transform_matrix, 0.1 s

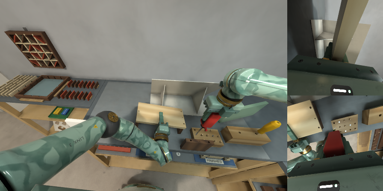R 404 -273 224, 0 0 -100, -1 -100 0, 42. L 477 -64 108, 100 0 0, 0 -15 99, 18. Base. Head 5 46. Camera 130 6 626, 70 6 -72, 8 -100 0
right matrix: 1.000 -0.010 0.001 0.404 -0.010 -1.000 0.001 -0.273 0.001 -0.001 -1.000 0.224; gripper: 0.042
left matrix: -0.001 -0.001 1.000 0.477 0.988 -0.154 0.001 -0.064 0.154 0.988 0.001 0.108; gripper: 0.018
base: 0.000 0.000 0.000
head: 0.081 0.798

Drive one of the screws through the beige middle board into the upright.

right matrix: 1.000 -0.009 0.003 0.403 -0.009 -1.000 0.001 -0.274 0.003 -0.001 -1.000 0.231; gripper: 0.001
left matrix: -0.001 -0.004 1.000 0.477 0.987 -0.162 0.001 -0.064 0.162 0.987 0.005 0.109; gripper: 0.000
